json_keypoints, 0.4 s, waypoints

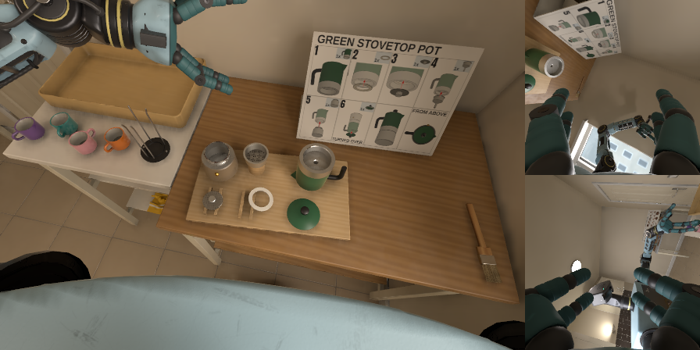R 323 -267 640, 2 98 20, 11 19 -97, 51, tips 19 -33 117, 19 33 118, -19 34 118, -19 -33 118. L 474 112 418, 29 -91 -30, 38 -18 91, 112, tips 19 66 131, 19 -66 131, -19 -66 131, -19 66 131. Base. Head 8 62. Camera 116 9 674, 46 7 -88, 14 -99 0
{"right": {"points": [320.6, -384.4, 616.5, 319.2, -273.6, 674.6, 327.3, -259.9, 605.9], "thumb": [18.6, -33.4, 117.3], "index": [18.6, 33.4, 118.2], "middle": [-18.6, 33.7, 118.1], "ring": [-18.6, -33.4, 118.2]}, "left": {"points": [439.4, 220.9, 454.1, 499.4, 100.1, 477.6, 449.3, 123.8, 358.1], "thumb": [18.6, 66.1, 131.0], "index": [18.6, -66.1, 131.0], "middle": [-18.6, -66.1, 131.0], "ring": [-18.6, 66.1, 131.0]}, "base": [0.0, 0.0, 0.000], "head": [0.140, 1.082]}

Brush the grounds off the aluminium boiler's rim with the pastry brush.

{"right": {"points": [379.9, -399.9, 591.9, 424.0, -320.2, 676.7, 381.3, -285.3, 640.4], "thumb": [18.6, -32.3, 116.0], "index": [18.6, 31.7, 115.8], "middle": [-18.6, 31.9, 115.9], "ring": [-18.6, -31.6, 115.8]}, "left": {"points": [428.1, 182.5, 397.9, 520.3, 81.5, 402.8, 397.4, 53.2, 364.8], "middle": [-18.6, -66.2, 131.0], "ring": [-18.6, 66.2, 131.0]}}
